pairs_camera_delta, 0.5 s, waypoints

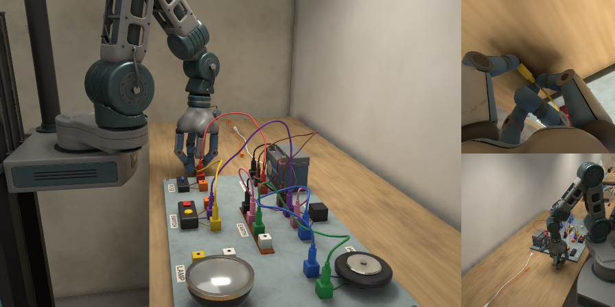R -93 36 1064, -8 98 20, 31 21 -93, 10, tips 0 -52 157, 10 0 157, 0 -23 109, -10 0 157. Base. Camera 1247, 1 -95 -32

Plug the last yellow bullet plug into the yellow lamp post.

position x=+0 y=-41 z=-14 rotation rx=-0.3 ry=+0.7 rz=+0.5 grip=+2 thumb thumb_x=+0 thumb_y=+0 thumb_z=+0 index index_x=-2 index_y=+0 index_z=-1 middle middle_x=+0 middle_y=+0 middle_z=+0 ring ring_x=+2 ring_y=+0 ring_z=-1 | base forward=+0 left=+0 turn_left=+0.0
